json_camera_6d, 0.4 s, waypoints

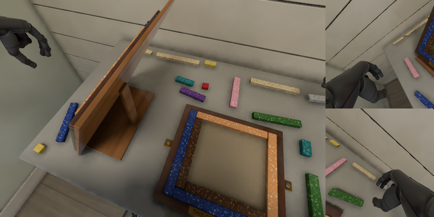R 417 -42 379, 2 55 84, 36 -78 50, 33, tips 15 23 124, 24 71 126, 6 71 125, -10 40 66, -21 39 59. L -355 -145 441, 2 54 84, -28 81 -51, 34, tips 15 -22 125, 24 -72 126, 6 -72 126, -10 -40 66, -21 -38 59. Base. Head 6 47. Camera 1240, -2 -54 -84
{"right": {"position": [0.417, -0.042, 0.379], "rotation": [-0.932, -0.292, 0.214, 0.362, -0.785, 0.503], "gripper": 0.033, "thumb": [0.015, 0.023, 0.124], "index": [0.024, 0.071, 0.126], "middle": [0.006, 0.071, 0.125], "ring": [-0.010, 0.040, 0.066], "little": [-0.021, 0.039, 0.059]}, "left": {"position": [-0.355, -0.145, 0.441], "rotation": [0.961, 0.223, -0.164, -0.276, 0.815, -0.510], "gripper": 0.034, "thumb": [0.015, -0.022, 0.125], "index": [0.024, -0.072, 0.126], "middle": [0.006, -0.072, 0.126], "ring": [-0.010, -0.040, 0.066], "little": [-0.021, -0.038, 0.059]}, "base": [0.000, 0.000, 0.000], "head": [0.106, 0.821]}

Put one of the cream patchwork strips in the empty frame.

{"right": {"position": [0.300, -0.121, 0.469], "rotation": [-0.938, -0.280, 0.205, 0.346, -0.792, 0.503], "gripper": 0.034, "thumb": [0.015, 0.023, 0.125], "index": [0.024, 0.071, 0.126], "middle": [0.006, 0.071, 0.125], "ring": [-0.010, 0.040, 0.066], "little": [-0.021, 0.038, 0.059]}, "left": {"position": [-0.356, -0.146, 0.443], "rotation": [0.961, 0.222, -0.165, -0.276, 0.815, -0.510], "gripper": 0.034, "thumb": [0.015, -0.022, 0.125], "index": [0.024, -0.072, 0.126], "middle": [0.006, -0.072, 0.126], "ring": [-0.010, -0.040, 0.066], "little": [-0.021, -0.039, 0.059]}, "base": [0.000, 0.000, 0.000], "head": [0.107, 0.822]}
